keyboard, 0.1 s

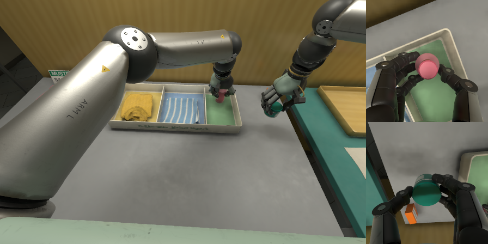R 353 433 406, -1 100 -1, -100 -1 6, 47, tips 0 -33 145, 23 18 146, 0 31 147, -23 24 146. L 180 489 558, 19 92 35, 87 1 -49, 35, tips 0 26 145, 23 -22 146, 0 -26 146, -23 -9 146. Base. Head 3 52. Camera 560, 0 79 61, 100 0 0

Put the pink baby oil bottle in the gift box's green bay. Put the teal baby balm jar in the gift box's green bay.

R> x14 L> index 0 -2 0 middle 0 -2 0
